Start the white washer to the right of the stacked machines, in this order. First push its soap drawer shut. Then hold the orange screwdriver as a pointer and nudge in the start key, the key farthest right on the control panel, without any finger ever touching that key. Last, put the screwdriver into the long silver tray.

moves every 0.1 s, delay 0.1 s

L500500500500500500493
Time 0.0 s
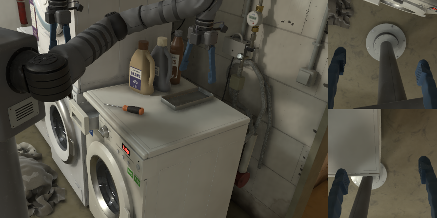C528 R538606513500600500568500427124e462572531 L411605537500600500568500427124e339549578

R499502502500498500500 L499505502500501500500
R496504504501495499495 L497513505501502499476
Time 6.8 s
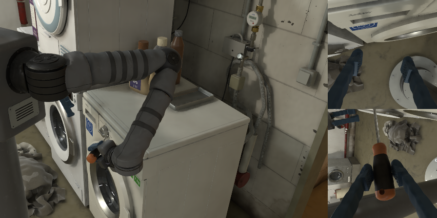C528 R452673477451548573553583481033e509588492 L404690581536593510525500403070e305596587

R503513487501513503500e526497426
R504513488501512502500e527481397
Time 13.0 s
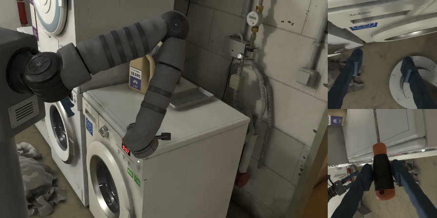C528 R486662493487555582534581451033e510555475 L404691581536593510525500403070e305596587

R525500565487500490500
R522500566487502488500
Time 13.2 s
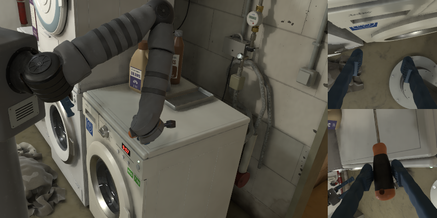C528 R490662504489562578538575446033e500551493 L404691581536593510525500403070e305596587

R521500567488504486500e398499582
R520499568489505484500e393506569
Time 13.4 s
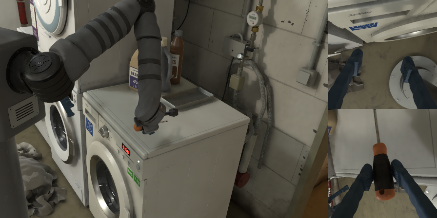C528 R494662515494569572543567440033e484549509 L404691581536593510525500403070e305596587

R520499567491506482500e397508551
R521499567492506482500e406511537
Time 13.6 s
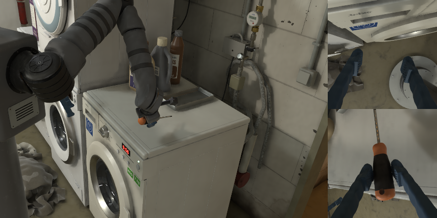C528 R498661527503574568547559434033e466549521 L404691581536593509525500403070e305596587

R524498566493506482500e423508523
R527498565494505484500e450498509
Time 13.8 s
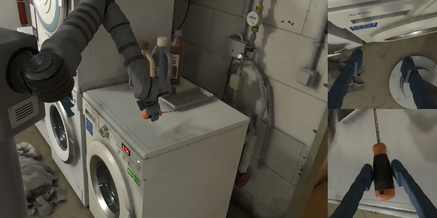C528 R502661538513576564551550430033e450550528 L404691581536593509525500403070e305596587

R530498563494504486500e477488498
R532498562493503488500e494488495
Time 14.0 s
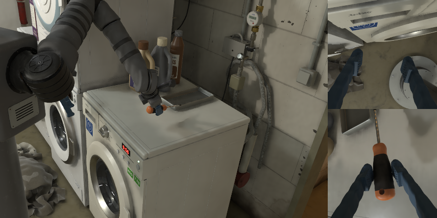C528 R506661549522576561554543427033e439551530 L404691581536593510525500403070e305596587

R534498561492502489500e498497499
R534498561492501490500e501506503
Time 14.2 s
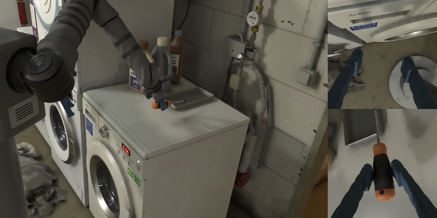C528 R512660560528577557555536425033e438548529 L404691581536593510525500403070e305596587

R535499560492501491500e503515506
R535501560492500491500
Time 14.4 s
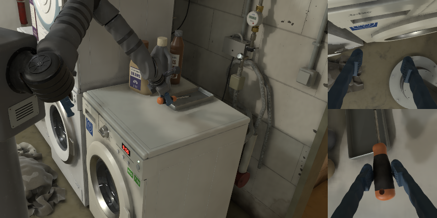C528 R517660570532578553557529423033e438548529 L404691581536593510525500403070e305596587

R535504560493500491500
R534508558494500492500e524529507
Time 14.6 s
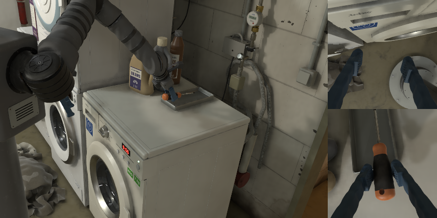C528 R523660581536579549558522422033e440551530 L404691581536593510525500403070e305596587

R532511555495501493500e517541511
R524511543497501495500e509542511
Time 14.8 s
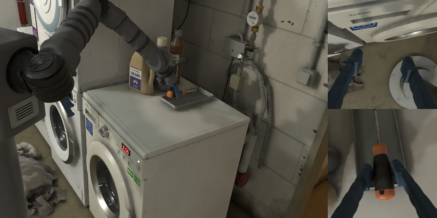C528 R529661590539579546559517421033e444555531 L404691581536593510525500403070e305596587

R515509530498500496500
R508506516
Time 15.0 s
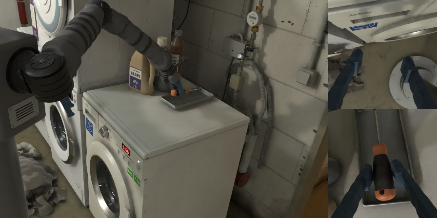C528 R533663598542579544559513420033e446563533 L404691581536593510525500403070e305596587

hold
hold
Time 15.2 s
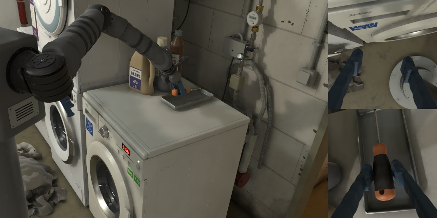C528 R534664600542579544560512421033e446567535 L404691581536593510525500403070e305596587

hold
hold
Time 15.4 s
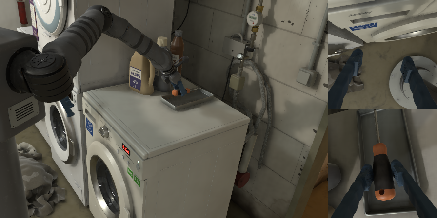C528 R534664600543579544560512421033e447567535 L404691581536593510525500403070e305596587

hold
hold
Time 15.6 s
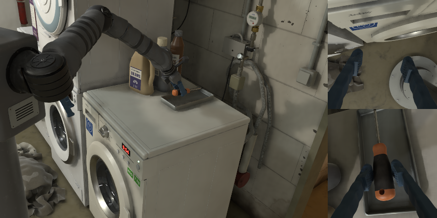C528 R534664600543579544560512421033e447567535 L404691581536593510525500403070e305596587

hold
hold
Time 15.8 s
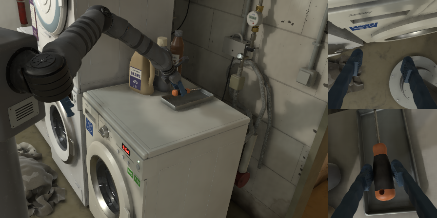C528 R534664600543579544560512421033e447567535 L404691581536593510525500403070e305596587

hold
hold
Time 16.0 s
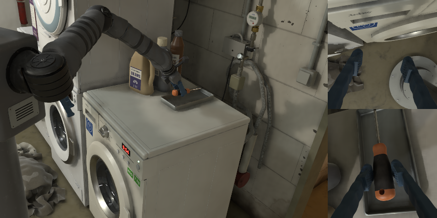C528 R534664600543579544560512421033e447567535 L404691581536593510525500403070e305596587

hold
hold
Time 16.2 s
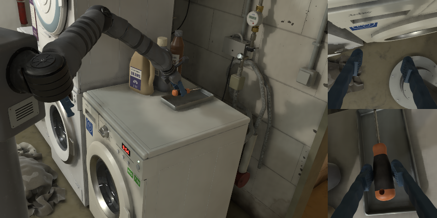C528 R534664600543579544560512421033e447568535 L404691581536593510525500403070e305596587

hold
hold
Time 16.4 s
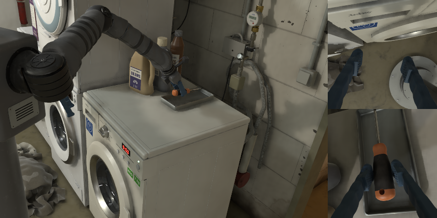C528 R534664600543579544560512421033e447568535 L404691581536593510525500403070e305596587

hold
hold
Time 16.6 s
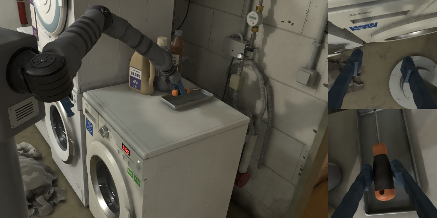C528 R534664600543579544560512421033e447568535 L404691581536593510525500403070e305596587

hold
hold
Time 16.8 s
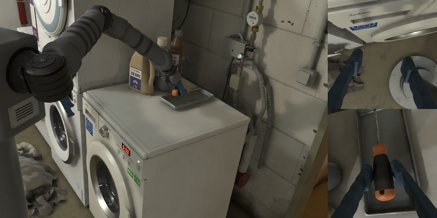C528 R534664600543579544560512421033e447568535 L404691581536593510525500403070e305596587

hold
hold
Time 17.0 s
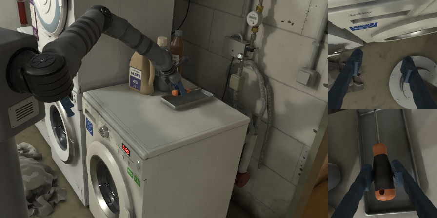C528 R534664600543579544560512421033e447568535 L404691581536593510525500403070e305596587

hold
hold
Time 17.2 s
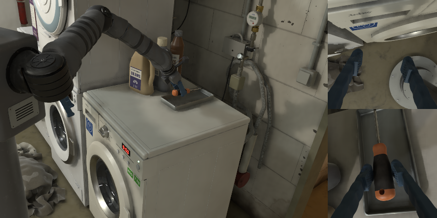C528 R534664600543579544560512421033e447568535 L404691581536593510525500403070e305596587

hold
hold
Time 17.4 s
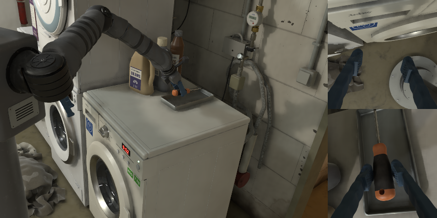C528 R534664600543579544560512421033e447568535 L404691581536593510525500403070e305596587

hold
hold
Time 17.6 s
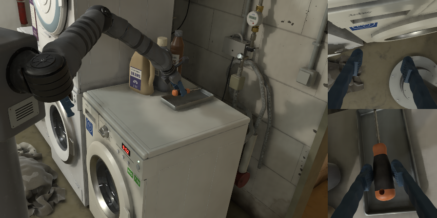C528 R534664600543579544560512421033e447568535 L404691581536593510525500403070e305596587

hold
hold
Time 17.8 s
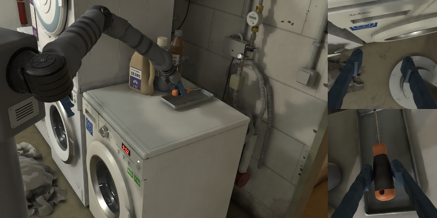C528 R534664600543579544560512421033e447568535 L404691581536593510525500403070e305596587

hold
hold
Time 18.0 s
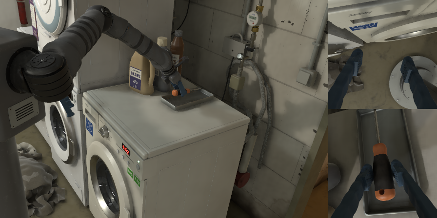C528 R534664600543579544560512421033e447568535 L404691581536593510525500403070e305596587

hold
R500506500
